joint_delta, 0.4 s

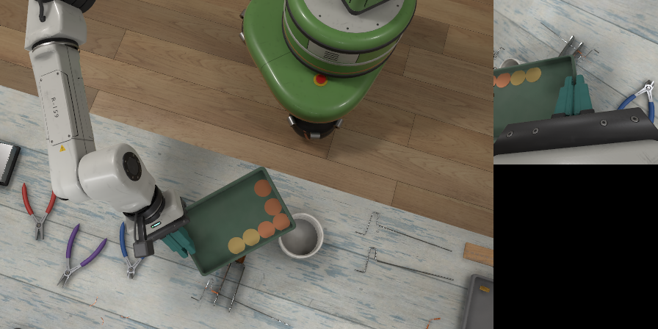R joints -6 64 -89 68 -92 52 -20, 678 522 111, -17 57 -81, 98 -1 -21, 5. Torso joints 442. Camera 615 653 1007, -12 -24 -96, -89 45 0

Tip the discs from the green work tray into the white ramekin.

R501497497495506510516495
